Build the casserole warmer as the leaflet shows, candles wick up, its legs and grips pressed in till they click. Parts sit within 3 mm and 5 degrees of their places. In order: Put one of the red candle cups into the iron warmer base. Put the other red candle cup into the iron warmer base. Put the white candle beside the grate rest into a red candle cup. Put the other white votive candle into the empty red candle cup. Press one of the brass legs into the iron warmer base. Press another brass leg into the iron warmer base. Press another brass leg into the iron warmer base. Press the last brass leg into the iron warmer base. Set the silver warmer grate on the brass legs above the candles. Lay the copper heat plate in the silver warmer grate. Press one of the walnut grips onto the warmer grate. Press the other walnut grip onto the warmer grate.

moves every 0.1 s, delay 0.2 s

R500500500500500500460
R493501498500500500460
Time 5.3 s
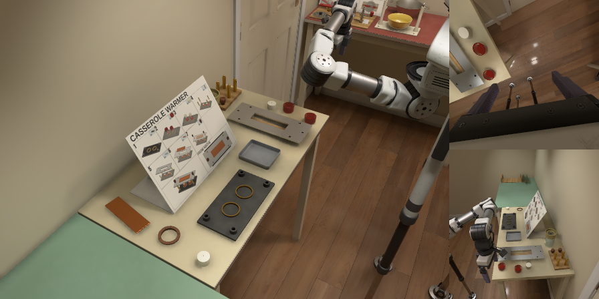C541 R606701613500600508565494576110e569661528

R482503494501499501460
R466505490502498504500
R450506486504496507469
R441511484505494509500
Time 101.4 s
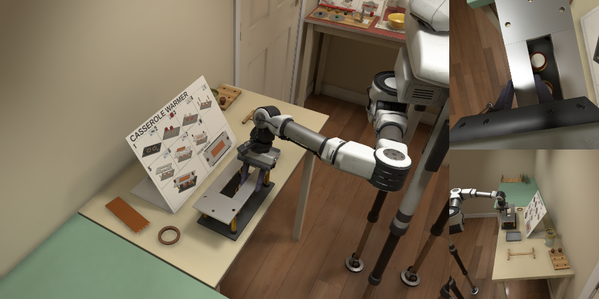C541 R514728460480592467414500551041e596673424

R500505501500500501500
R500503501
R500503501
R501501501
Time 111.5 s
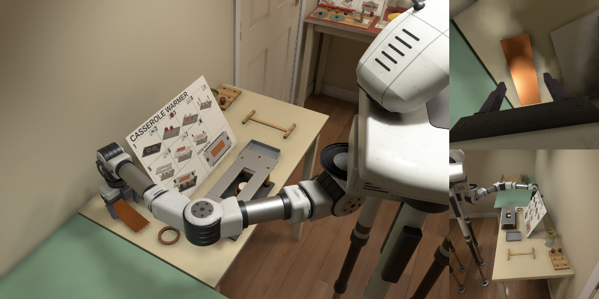C541 R414750454501600500567500575078e482687395

R500510500
R500509499
hold
hold
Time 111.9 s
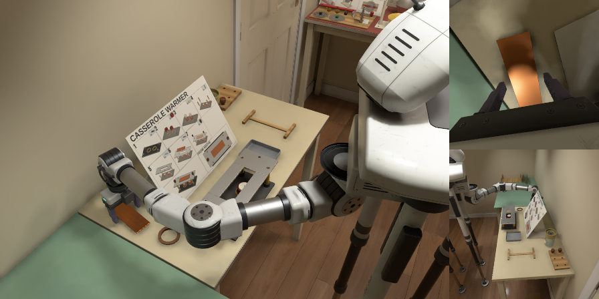C541 R414753454501600500567500575078e482689395

hold
R500500500500500500460
R500500500500500500460
R500500500500500500460
hold
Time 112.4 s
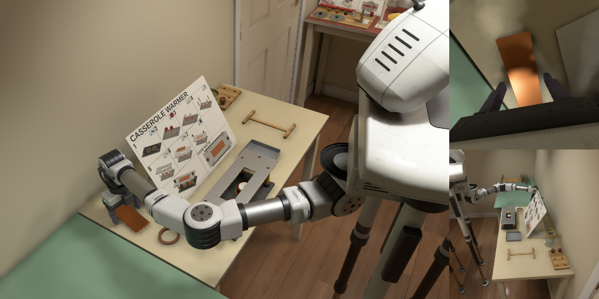C541 R414754454501600500567500575078e482690395

R500500500500500500460
R499500500500500500460
R499500500500500500490
R500500500500500500490
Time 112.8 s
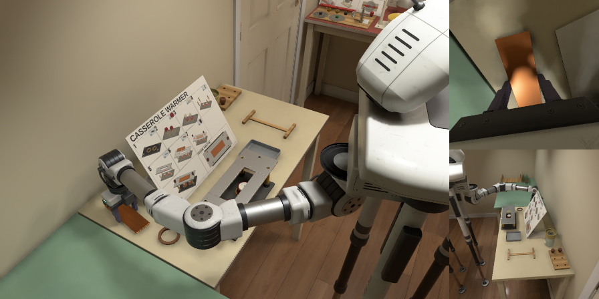C541 R414754454501600500567499574056e482690395

R500496499500500500490
R501489496
R505479487500501500500
R511472475500504500500
R518468468500508500500
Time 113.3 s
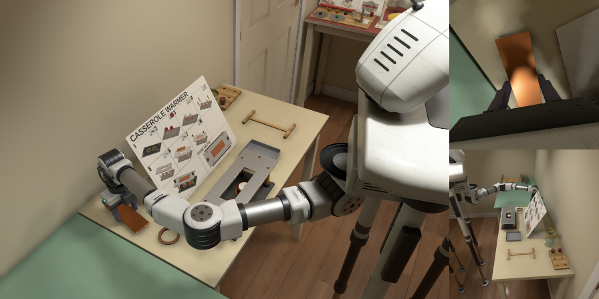C541 R416749450501600500568500574056e483688393

R525466470500513500500
R532468476500517500500e519488463
R537470482500518499500
R540473487499518499500
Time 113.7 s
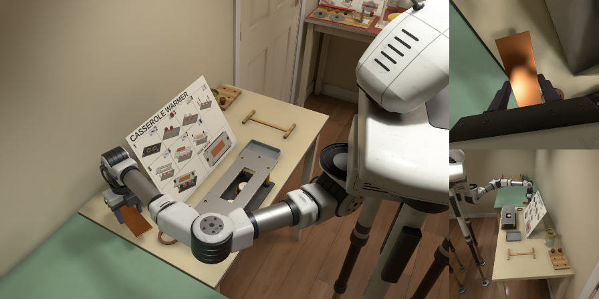C541 R425737440500600500579500561056e490682377

R542474493500518500500
R545476499500519500500
R546479502500519499500
R546481506500518499500
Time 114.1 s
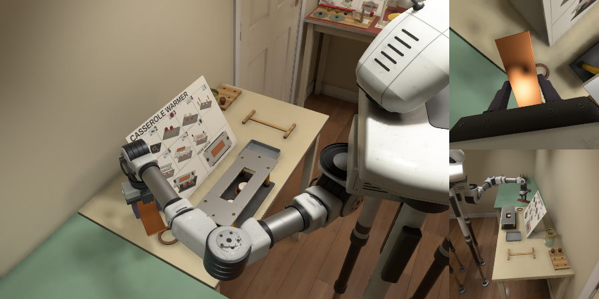C541 R445726436500600500594500534056e498677366

R546483509500518499500
R547485512500519499500
R547486514500519499500
R547488516500518500500
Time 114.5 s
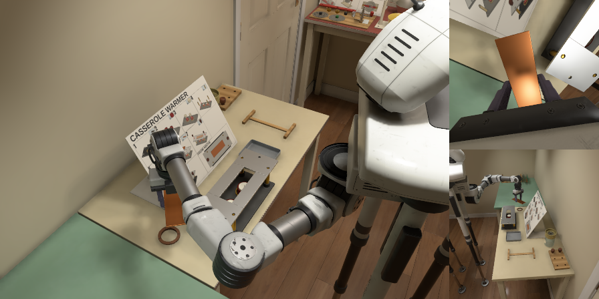C541 R462720440500600500599500511056e503674361

R546490518501518500500
R545492519501519499500
R545494521500519499500
R544497523500518500500
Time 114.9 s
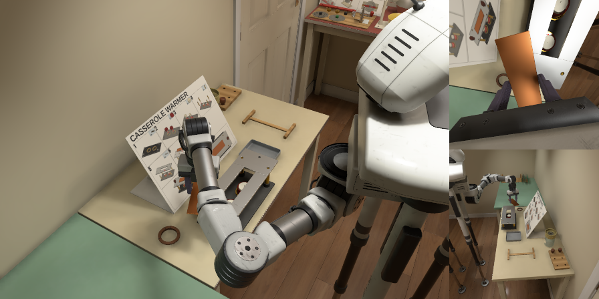C541 R481716447500600500599500484056e503672361

R543500526500518500500
R540506528501517499500e480505526
R536514529501515499500e479506529
R525519525500511500500e481507527
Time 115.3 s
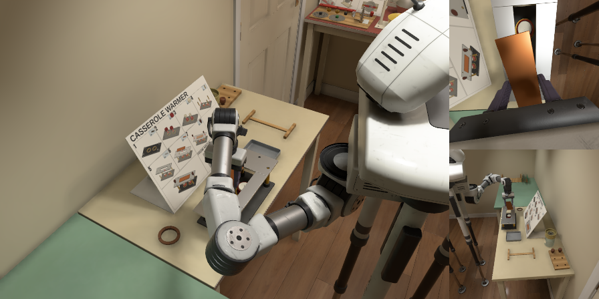C541 R499717458500600500591500459056e496672369

R511520518500506500500e487507519
R501516510e493508510
R498508504e498503503
R499502502
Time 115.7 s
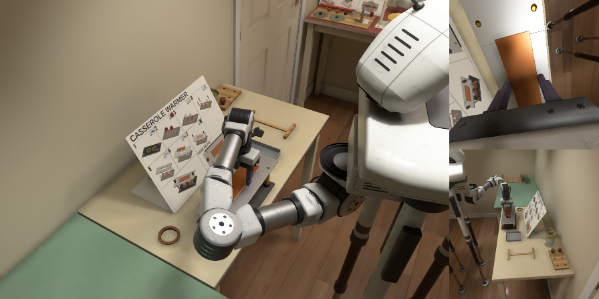C541 R505726466500600500586500449056e490675377

hold
hold
hold
R499501500
R499505500501501500500
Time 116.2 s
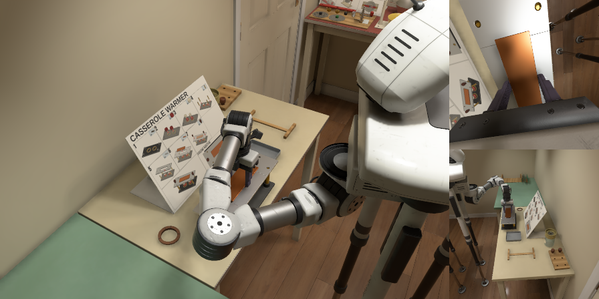C541 R505727467500600500586500449056e490675378

R499506500
R500504500500500500500
R500501500
hold
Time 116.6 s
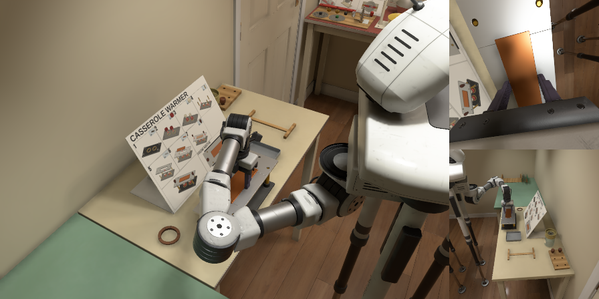C541 R504730467500600501586500449056e490677377

hold
R500500500500500500511
hold
hold
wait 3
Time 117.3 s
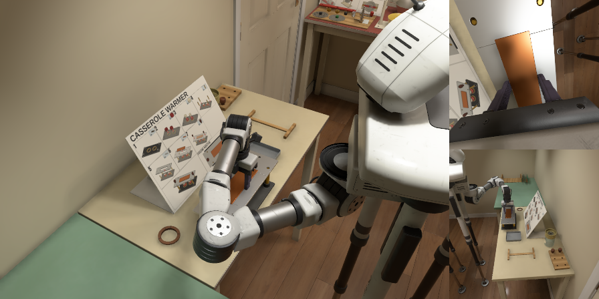C541 R504730467500600500586500449060e490677378

R500498500
R500489501501497500500
R499480503501493499500
R497477508503486499500
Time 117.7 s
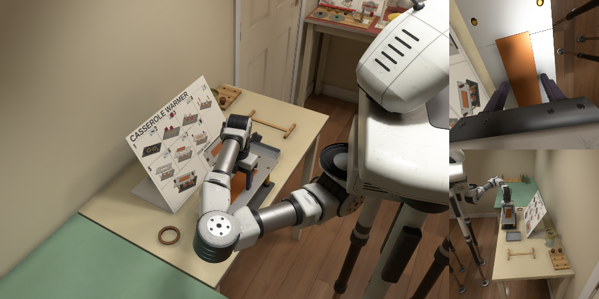C541 R504729467500600501586500449067e490676377

R495479513504478498500
R493483516505474498500
R493486517506473498500
R492489519506473499500
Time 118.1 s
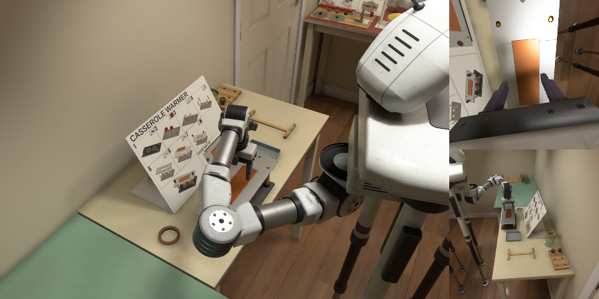C541 R503720471502600506596500472067e490671379

R491490519506474500500
R490492520506474501500
R490493521506474501500
R490494521505474501500
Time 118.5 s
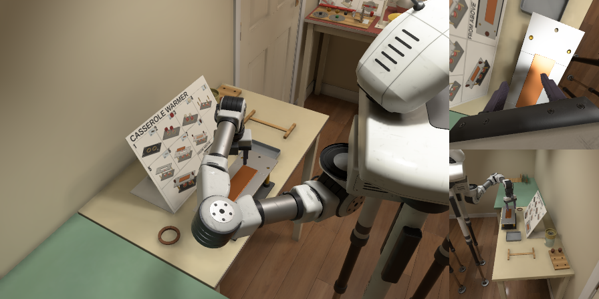C541 R499715479498599514599500512067e490666382

R489495520505473502500e497489514
R489496520506473503500e498488515
R489497520505474503500
R489497520505474504500e497487521
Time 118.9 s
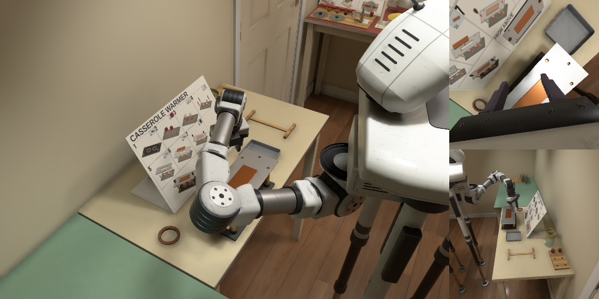C541 R494713487489598519587500549067e489660388

R489498520505474504500e493498524
R489499519504473504500e493498527
R488499519503473505500e492500531
R489499519503473506500e492503534
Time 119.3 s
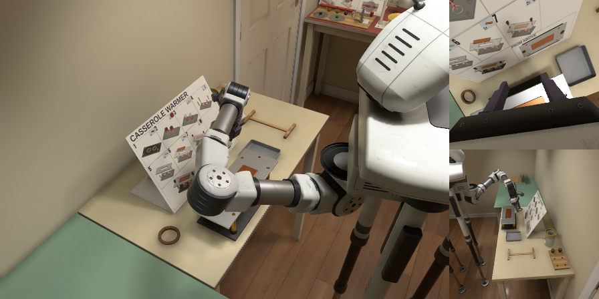C541 R489712496476595519562499579067e487657398

R489501519503475505500e495499534
R488504521502480504500e497496532
R489506521501486504500
R493506514500493502500
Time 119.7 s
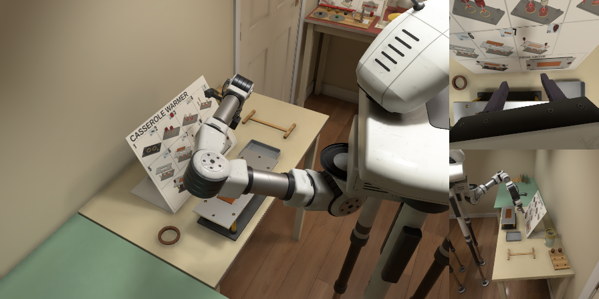C541 R484712504464593511528499596067e484657412

R497504505
hold
hold
hold
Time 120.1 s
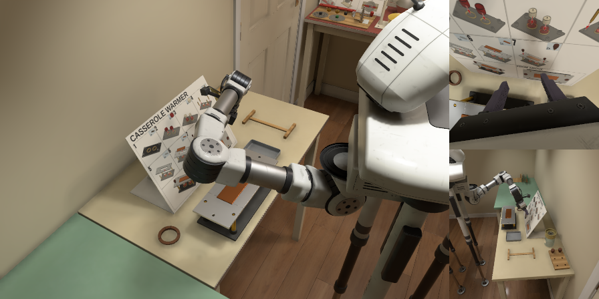C541 R482714509461592507518500598067e484657417

hold
B499497500
B497493500
R501500501 B496488500
B494483500
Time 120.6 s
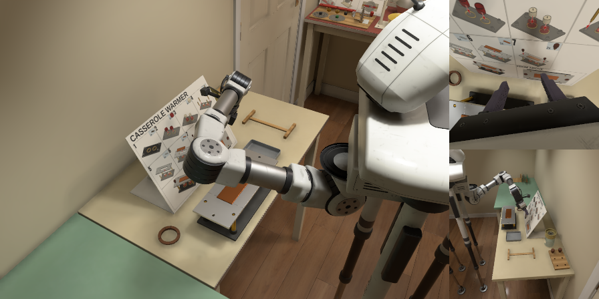C541 R482714510461592508519500598067e485657418

B492478500
B490474500
B489470500
B488467500
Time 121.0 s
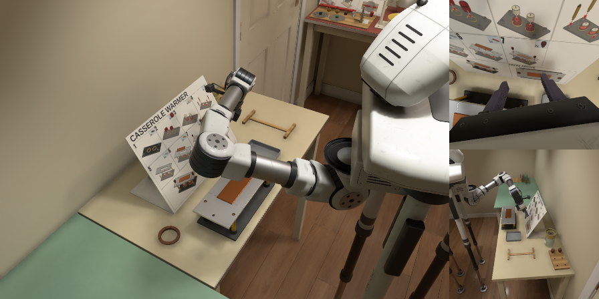C541 R487715516461592508519500598067e490657426

B487464499
B486461499
B485459500
B484457500
